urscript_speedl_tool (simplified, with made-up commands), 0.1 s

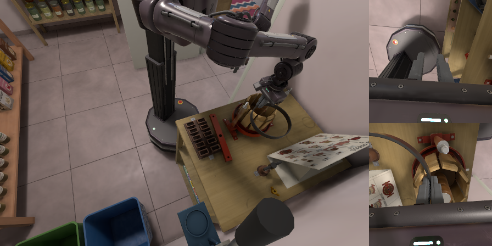R 377 602 437, 0 100 0, -38 0 93, 2. L 346 723 779, 0 100 0, 38 0 -93, 22. Base. Camera 1618, 6 87 48, 100 -6 0

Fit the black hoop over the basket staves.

right: speedl(in_tool([-0.151, 0.203, 0.014, 0.03, 0.00, -0.03]), a=5)
right: rq_move(255)
left: speedl(in_tool([0.003, -0.002, 0.001, 0.00, 0.00, 0.00]), a=5)
left: rq_move(204)
set_base([0.000, 0.000, 0.00])
